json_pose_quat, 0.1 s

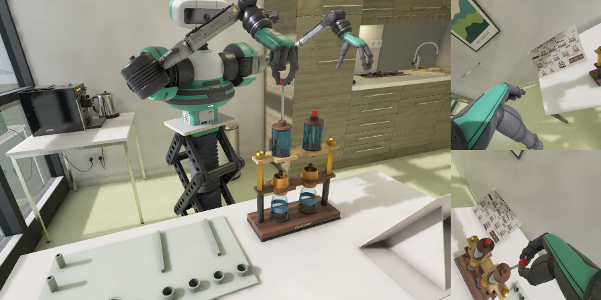R 495 -47 1218, 5 1 -100, 100 8 5, 10, tips 15 34 124, 23 59 125, 6 58 126, -10 43 56, -22 41 51. L 410 489 1205, 0 0 -100, -100 1 0, 96, tips 15 12 123, 21 -106 124, 4 -106 125, -13 -107 122, -28 -104 102. Base. Camera 952 -597 1309, -74 55 -38, 62 79 -5
{"right": {"position": [0.495, -0.047, 1.218], "rotation": [0.016, 0.677, 0.736, 0.018], "gripper": 0.010, "thumb": [0.015, 0.034, 0.124], "index": [0.023, 0.059, 0.125], "middle": [0.006, 0.058, 0.126], "ring": [-0.010, 0.043, 0.056], "little": [-0.022, 0.041, 0.051]}, "left": {"position": [0.410, 0.489, 1.205], "rotation": [0.002, 0.704, -0.710, -0.002], "gripper": 0.096, "thumb": [0.015, 0.012, 0.123], "index": [0.021, -0.106, 0.124], "middle": [0.004, -0.106, 0.125], "ring": [-0.013, -0.107, 0.122], "little": [-0.028, -0.104, 0.102]}, "base": [0.000, 0.000, 0.000]}

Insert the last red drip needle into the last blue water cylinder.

{"right": {"position": [0.495, -0.047, 1.212], "gripper": 0.000, "thumb": [0.016, 0.047, 0.120], "index": [0.022, 0.051, 0.122], "middle": [0.006, 0.052, 0.123], "ring": [-0.011, 0.042, 0.057], "little": [-0.021, 0.041, 0.052]}}
